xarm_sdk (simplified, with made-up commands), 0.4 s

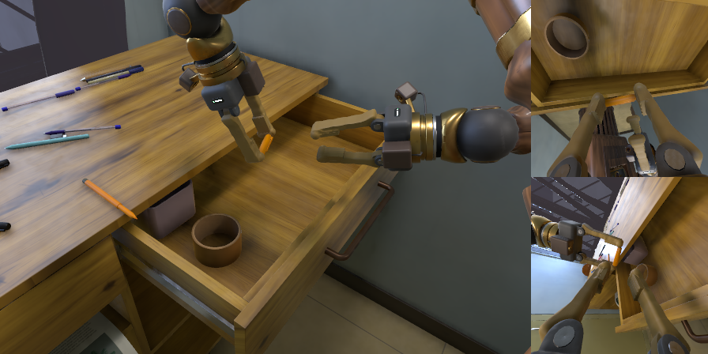R 437 284 218, 43 86 -27, 2 -31 -95, 30. L 475 379 203, -5 -40 -92, 89 -43 15, 46. Camera -9 454 522, 77 -14 -62, -16 -99 3
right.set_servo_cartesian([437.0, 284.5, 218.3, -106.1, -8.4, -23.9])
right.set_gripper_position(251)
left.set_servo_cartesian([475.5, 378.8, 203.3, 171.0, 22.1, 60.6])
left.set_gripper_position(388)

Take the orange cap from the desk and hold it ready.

right.set_servo_cartesian([436.9, 284.5, 218.4, -106.1, -8.4, -23.9])
left.set_servo_cartesian([465.0, 346.8, 205.1, 170.8, 27.7, 62.0])
left.set_gripper_position(343)
